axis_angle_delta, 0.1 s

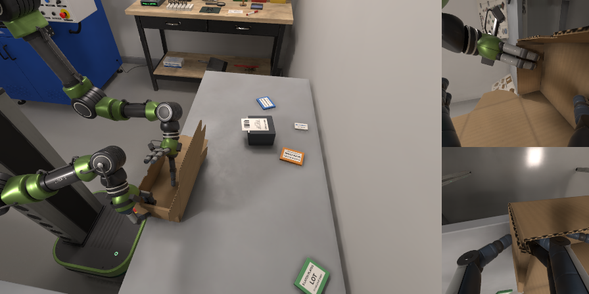R 504 -118 33, 36 14 -92, -1 99 15, 6, tips 0 -11 141, 12 12 144, -12 11 144. L 532 -21 106, 4 -97 -22, 15 22 -96, 126, tips 0 97 131, 12 -101 129, -12 -101 129. Base. Camera 802 -413 753, -11 65 -75, 99 17 0

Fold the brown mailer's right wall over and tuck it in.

right position: -0.2 0.3 -0.2; rotation: 0.89 0.20 0.41 3.0; gripper: 0.0; thumb: 0.0 1.7 -0.8; index: 0.0 -1.2 -0.5; middle: 0.0 -1.5 -0.6
left position: 0.0 -0.2 -1.4; rotation: -0.84 0.54 -0.10 0.7; thumb: 0.0 0.7 -0.6; index: 0.0 -0.1 -0.1; middle: 0.0 -0.1 -0.1
base: 0.0 0.0 0.0
